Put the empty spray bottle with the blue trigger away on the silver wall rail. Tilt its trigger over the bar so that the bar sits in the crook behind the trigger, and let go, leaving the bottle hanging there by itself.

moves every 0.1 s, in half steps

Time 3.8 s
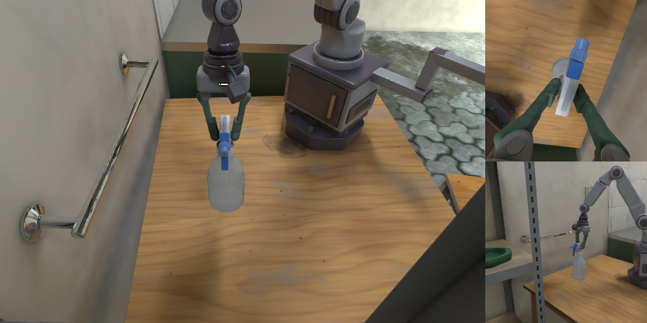C545 R492598369500599483400500501020

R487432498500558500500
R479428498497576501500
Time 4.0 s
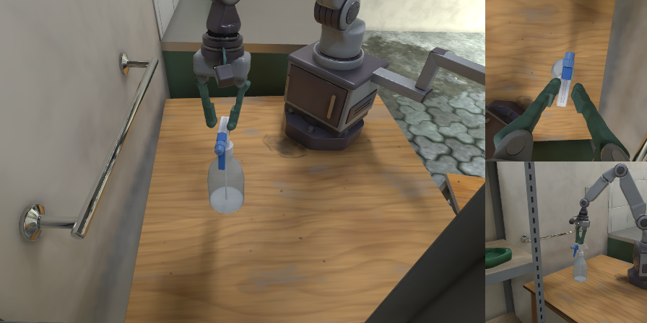C545 R490590369495599484403499525020

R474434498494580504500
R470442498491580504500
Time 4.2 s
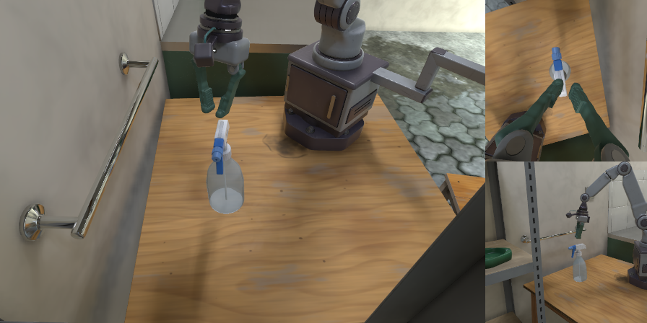C545 R487583369488598483415499553010

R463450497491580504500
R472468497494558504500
